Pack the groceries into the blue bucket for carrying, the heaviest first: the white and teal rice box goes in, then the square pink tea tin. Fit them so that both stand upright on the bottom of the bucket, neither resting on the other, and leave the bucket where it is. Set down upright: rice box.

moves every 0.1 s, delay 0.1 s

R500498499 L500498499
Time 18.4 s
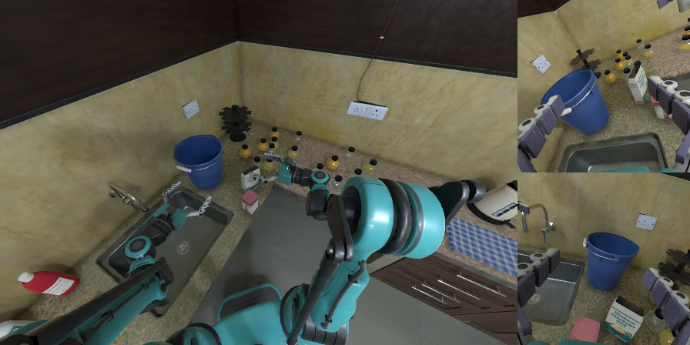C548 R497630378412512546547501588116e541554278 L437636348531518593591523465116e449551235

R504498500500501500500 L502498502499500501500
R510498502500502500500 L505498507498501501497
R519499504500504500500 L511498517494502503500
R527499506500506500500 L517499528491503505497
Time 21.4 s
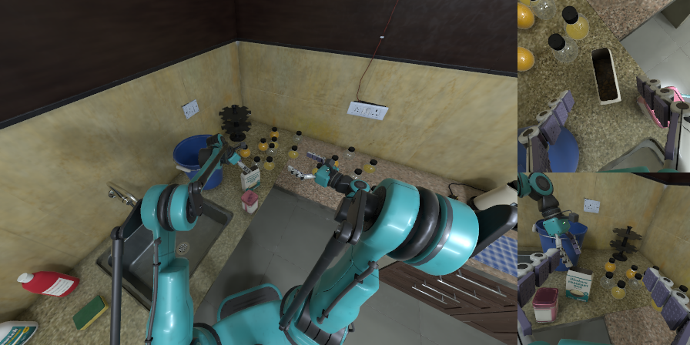C548 R541630383433512573574501567116e548554274 L479672416540587529559500419094e452582297

hold
hold
hold
L502503500500500500496
L505509502500500500488
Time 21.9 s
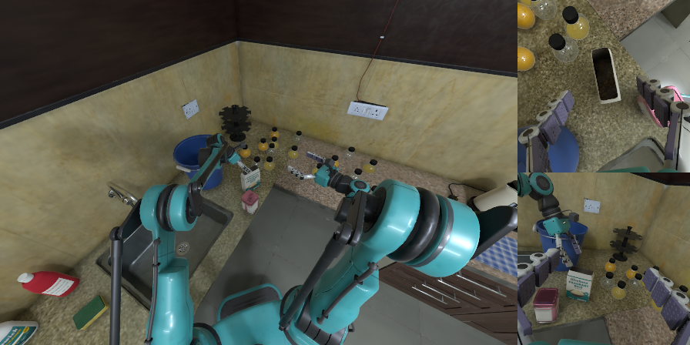C548 R541630383433512573574501567116e548554274 L478672416540587529559500419093e452582297

L510520505
L514528508500500500494
L516532509
L515532509
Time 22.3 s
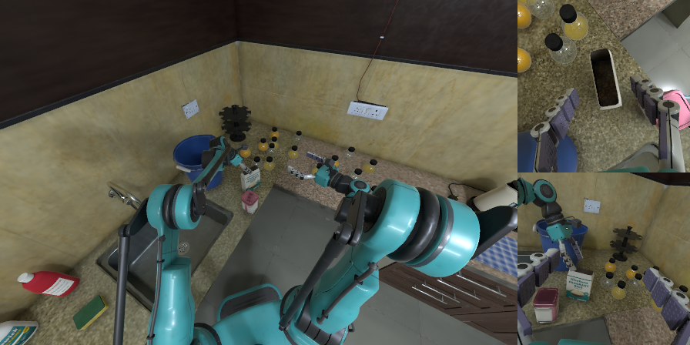C548 R541630383433512573574501567116e548554274 L481678418540587529559500419075e453586300

L512526507501500500497
L508519505
L505510502
hold
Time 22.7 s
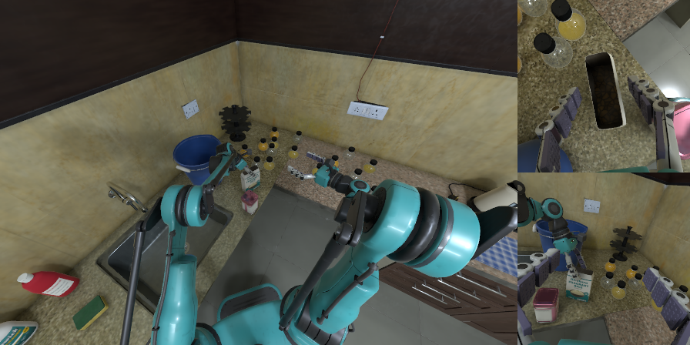C548 R541630383433512573574501567116e547554274 L486688421540587530559500419072e455593305

hold
L500498499500499500472
hold
hold
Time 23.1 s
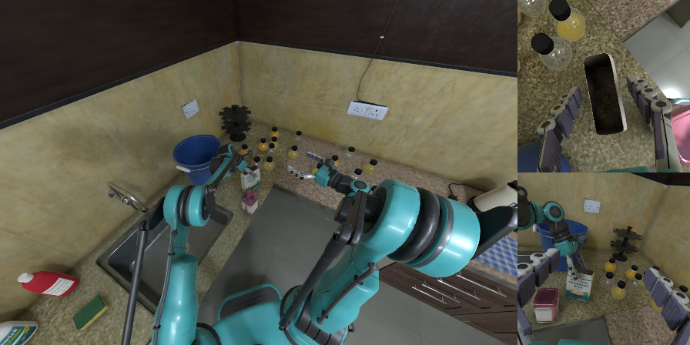C548 R541630383433512573574501567116e547554274 L487689422540587530559500419069e455593305

L499498499500500500500
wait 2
L500491499
L500483499
L500466498
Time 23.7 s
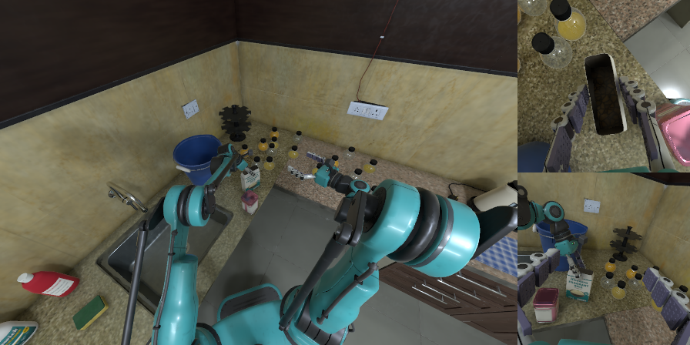C548 R541630383433512573574501567116e548554274 L487689422540587530559500420047e455593305

L499451497
L498436497
L496430498500499499500
L492427499500497499500
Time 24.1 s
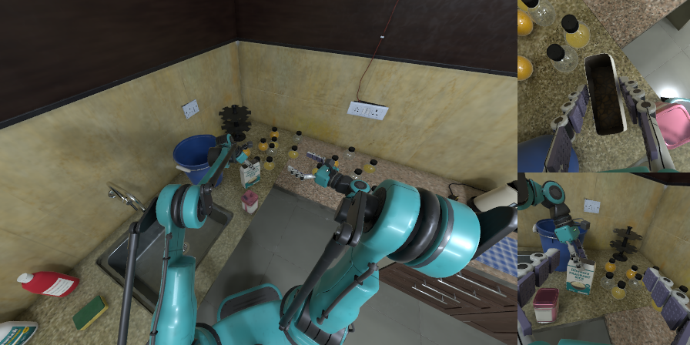C548 R541629383433512573574501567116e547554273 L486673421540587529559500420047e455588301

R499498499 L488428500501493499500
L482429501501490499500
L477430501501487499500
L472432502501485499500
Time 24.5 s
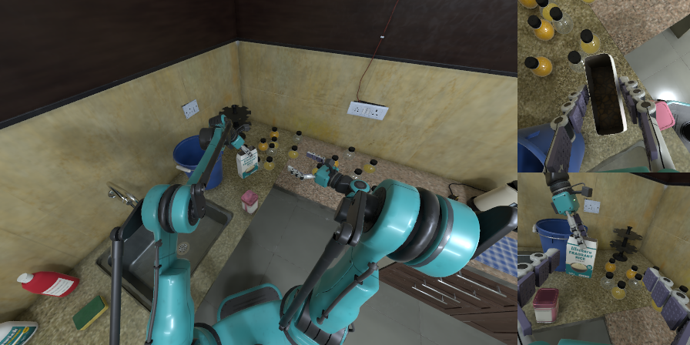C548 R541630383433512573574501567116e547554274 L482649422538587532566500425047e454580295

L468434503501484499500
L463438504502483499500
L458442504501482499500
L450449505502481499500
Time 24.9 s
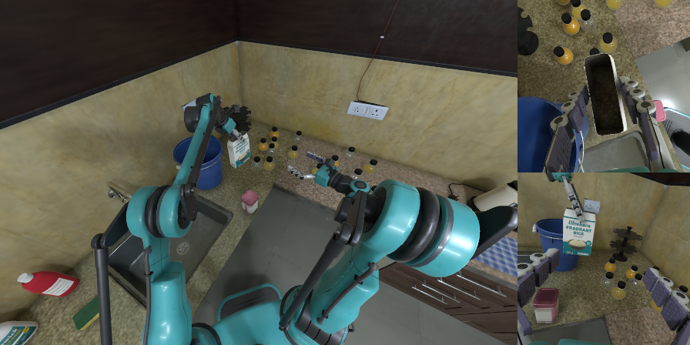C548 R541629383433512573574501567116e548554274 L472628424531586539579500438047e452576291

L443457505501481500500
L437467506502481500500
L433477507501481500500
L430487507502482499500
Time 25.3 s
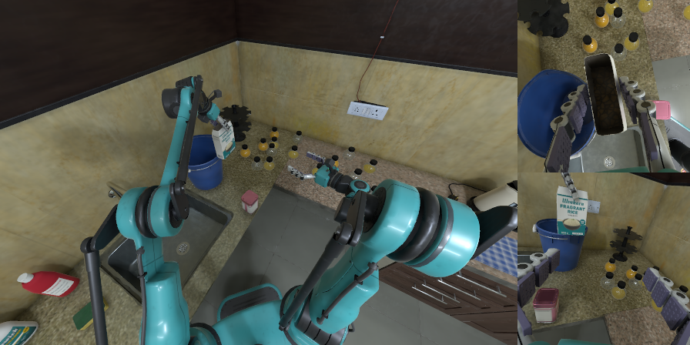C548 R541629383433512573574501567116e548554274 L453615427522586546591500458047e447576291

L429494507501483499500
L429500507501484500500
L430502507501484501500
L434503507501485500500
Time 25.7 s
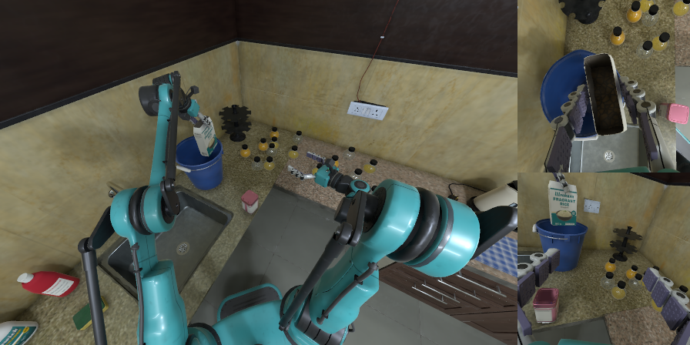C548 R541629383433512573574501567116e548554274 L429614430513586550597499476047e440580294

L439503505501486500500
L453502503501489500500
L467501501501493500500
L483499499501496500500
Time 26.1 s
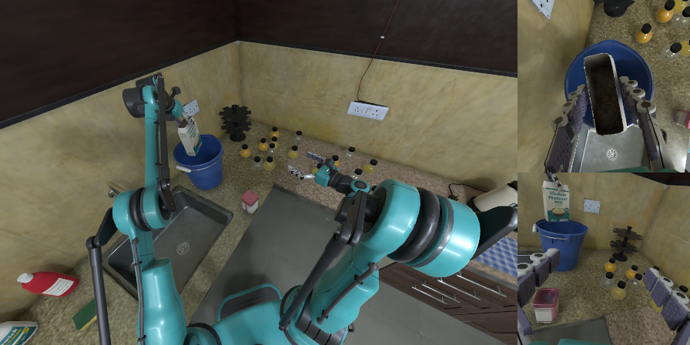C548 R541629383433512573574501567116e548554273 L411616432506585552600499490047e434588299

hold
hold
L499497497
hold
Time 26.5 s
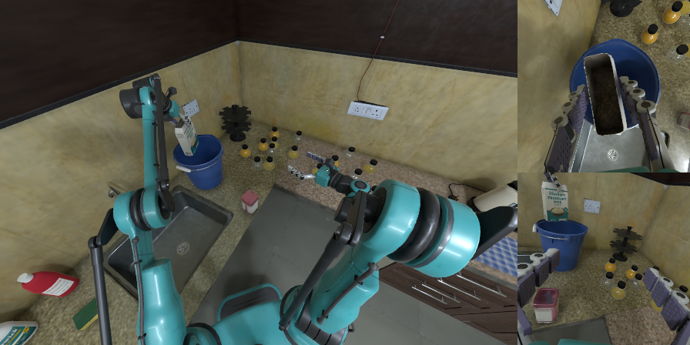C548 R541629383433512573574501567116e548554273 L407616433504585553600500494047e432590300

hold
L498502497500500501500
L496509496
L494522498499500501500
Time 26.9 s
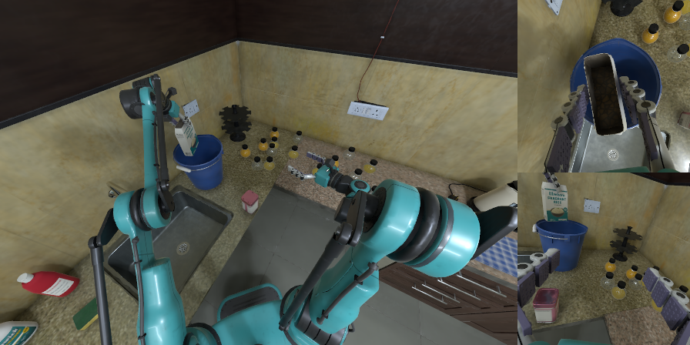C548 R541629383433512573574501567116e548554274 L406617433503585552600500494047e432590300

L493533501
L492542504498500500500
L492547506
L492548507
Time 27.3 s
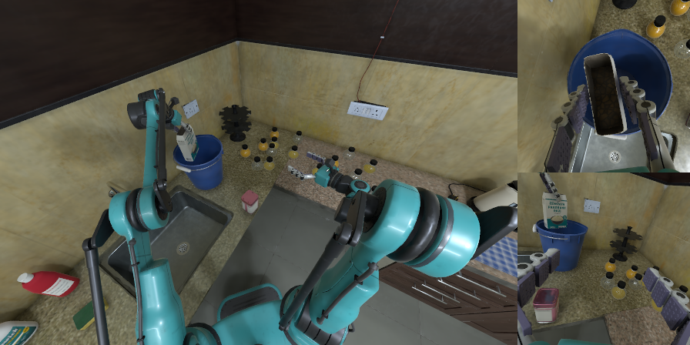C548 R541629383433512573574501567116e548554274 L404629434503586551600501494047e432588299

L492549507499500500500
L493548507
L493549507
L493549507
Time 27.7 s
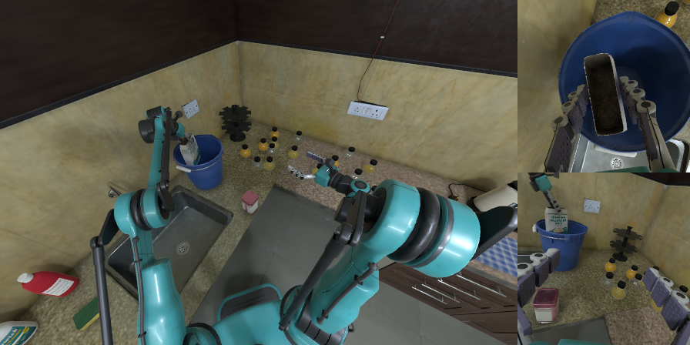C548 R541629383433512573574501567116e548554274 L402647438503586551600500494047e430592301

L494549506
L494549506
L495549506
L495548505501500500500
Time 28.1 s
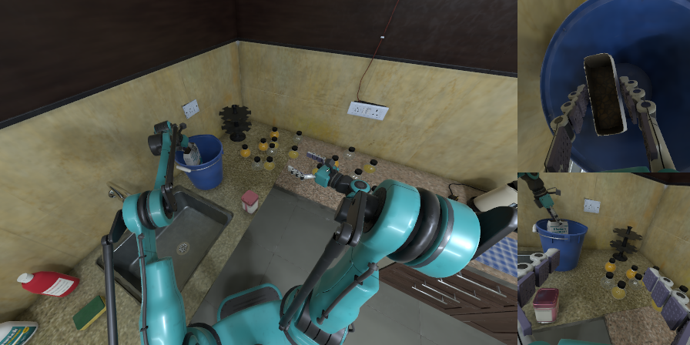C548 R541629383433512573574501567116e548554273 L399665441503586550600500494047e429599305

L496546504
L497538503
L498529501499500500500
L499519500
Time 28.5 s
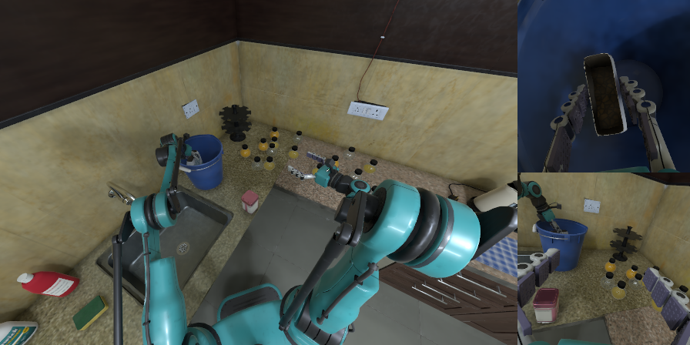C548 R541629383433512573574501567116e548554273 L398681443503586551600500494047e427607308

L499513499
L500509499
L500507499
L500504498
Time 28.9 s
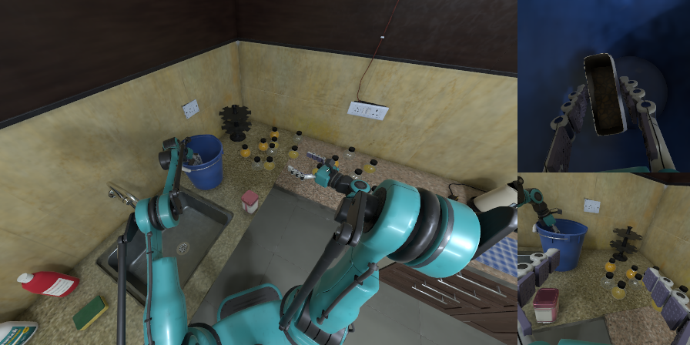C548 R541629383433512573574501567116e548554273 L398687443503586550600500494047e427612310

L500500498
L500498498499500500500
hold
hold
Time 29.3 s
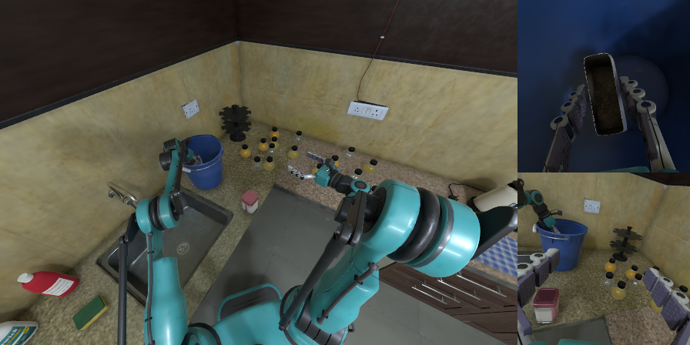C548 R541629383433512573574501567116e548554274 L398688443503587550600500494047e427613310

hold
L500499499500499500519
L500498499
L500493498
L501484498
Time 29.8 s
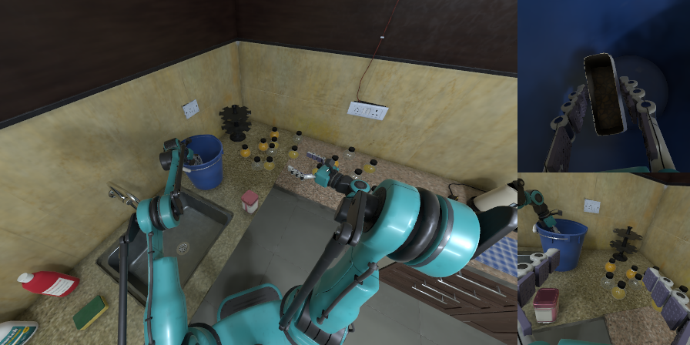C548 R541629383433512573574501567116e548554274 L398688443503587550600500494047e427613311

L502470496501500499500
L503457494
L503447493501501500500
L504442491500502501500
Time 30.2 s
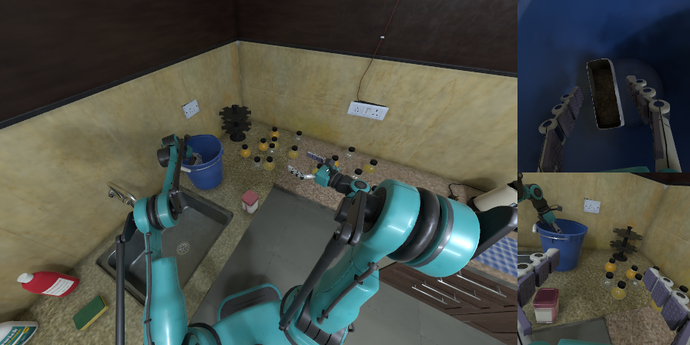C548 R541629383433512573574501567116e548554274 L399680443503586550600500494067e427608309

L509440489499504501500
L516442484497507501511
L530453475497509501500
L542467466497511502518
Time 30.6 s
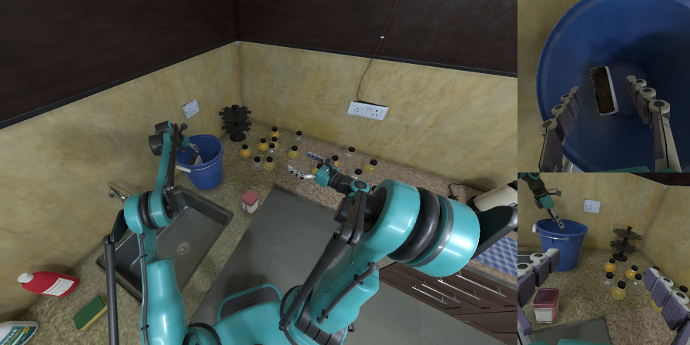C548 R541629383433512573574501567116e548554274 L401661440504587549600501490068e429599305

L551482460497510501500
L555491457497510501508
L556496457497509501500
L556499456497510501508
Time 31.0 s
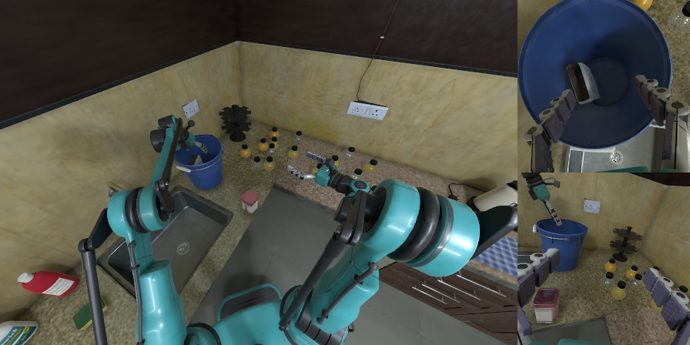C548 R541629383433512573574501567116e548554274 L417653428508589545598502479094e436582295

L556500456497509501500
L557502456497510500506
L556506456496510500500
L555510457496510500504
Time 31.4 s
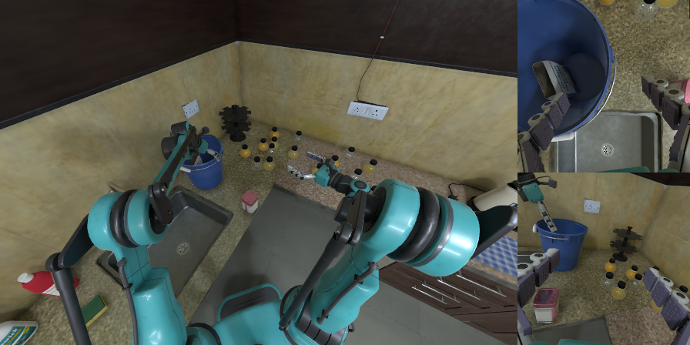C548 R541629383433512573574501567116e548554274 L433653415511590543595503469105e443570284

L554516458497510500500
L553521459497510500503
L551527460497510500500
L549532462497510500500
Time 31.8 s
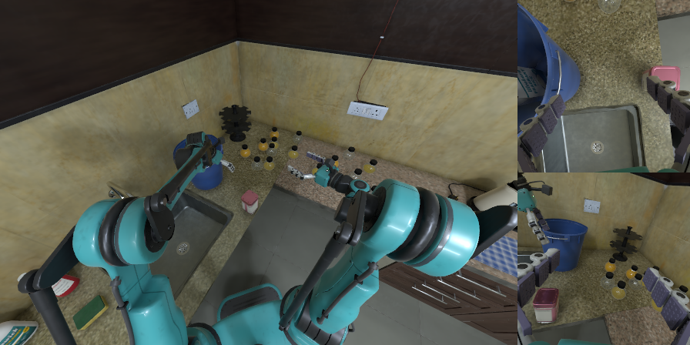C548 R541629383433512573574501567116e548554274 L455658400515591538590502457116e449564276

L546538464497510500500
L543542466498510499500
L539542469498510499500
L534539472498509499500
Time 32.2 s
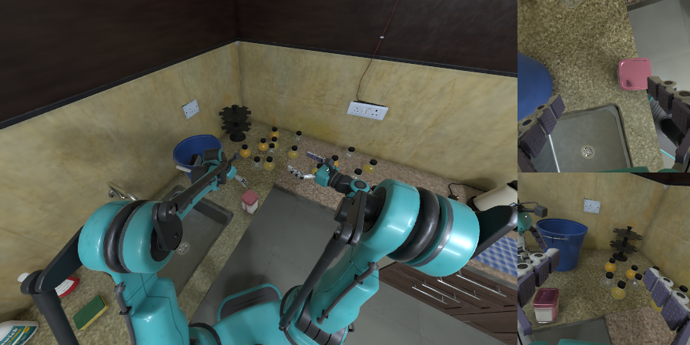C548 R541629383433512573574501567116e548554274 L471671388519592533585502447116e454563275

L526530478
L518521484498504500500
L509511491
hold
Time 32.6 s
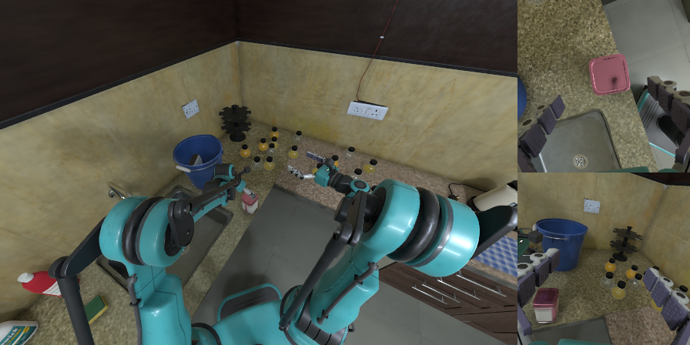C548 R541629383433512573574501567116e547554274 L481683380522593530580501441116e457565278

hold
hold
hold
L501503500500501500500
L502509502501501499496
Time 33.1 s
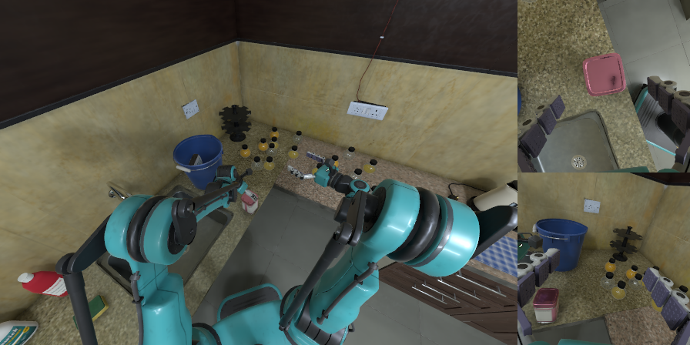C548 R541629383433512573574501567116e548554274 L482684379522593529580500440116e457566278

L504520505
L506528507501501499495
L507532509500501500500
L508531509
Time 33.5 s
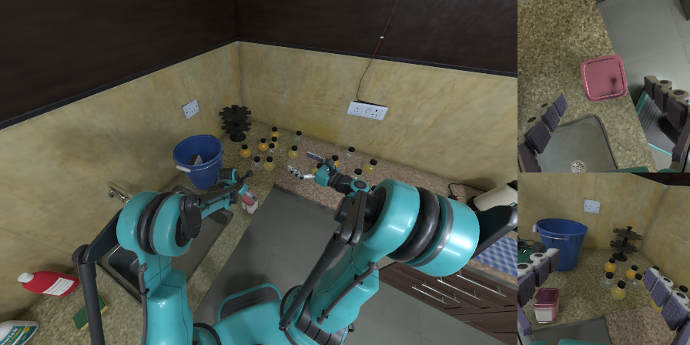C548 R541629383433512573574501567116e548554274 L483690381523593530579500439109e458569283

L506526507
L504519504
L502510502
hold
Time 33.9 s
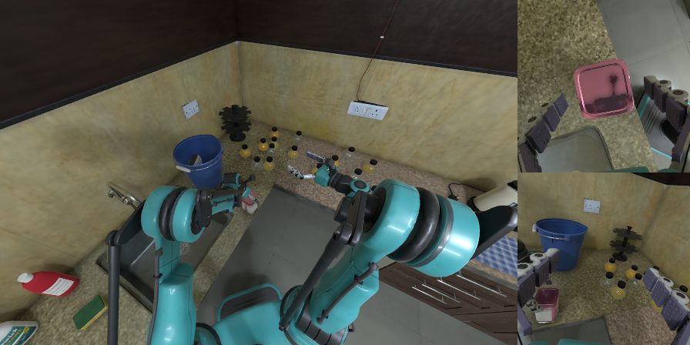C548 R541630383433512573574501567116e547554274 L485700383523593529579500438109e460575290

hold
L500498499500500500467
hold
hold
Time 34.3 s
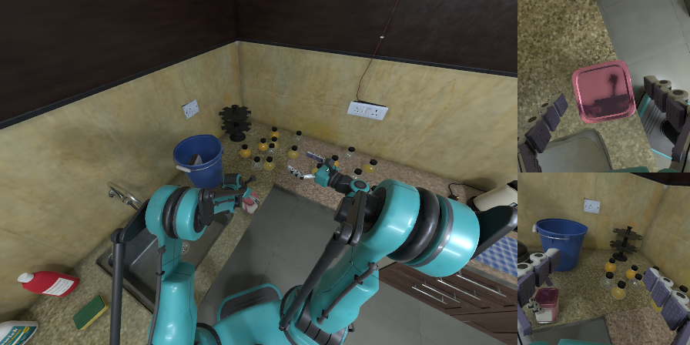C548 R541629383433512573574501567116e547554274 L486701384523593529579500438109e460576291

hold
hold
hold
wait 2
L499493499
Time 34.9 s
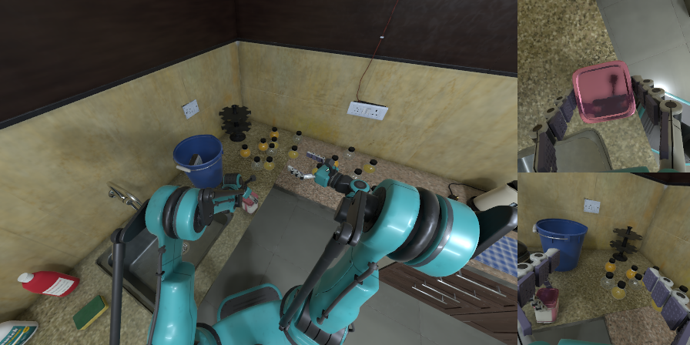C548 R541629383433512573574501567116e548554274 L486701384523593529579500438081e460576291

L499485499
L499470499
L499455498
L498442498
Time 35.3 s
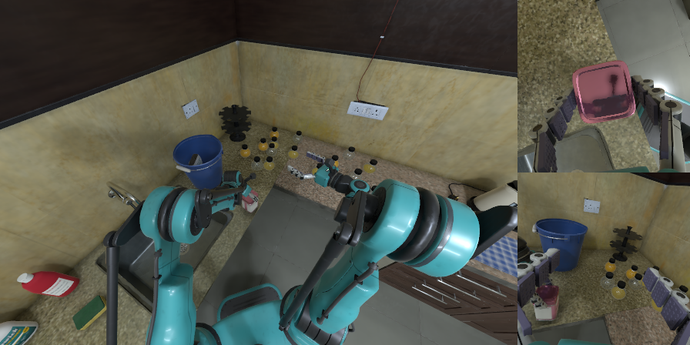C548 R541630383433512573574501567116e547554274 L486696384523593529579500438081e460574289

L497435499
L491433504501498500500
L485435509501495499500
L476439515501492499500
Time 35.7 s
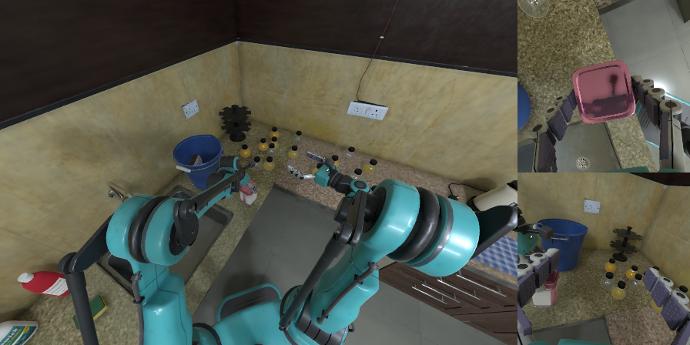C548 R541629383433512573574501567116e547554274 L484675385522593529579500439081e458566278

L468443520501490499500
L464446523501489500500
L462448524502489500500
L461448525502489500500
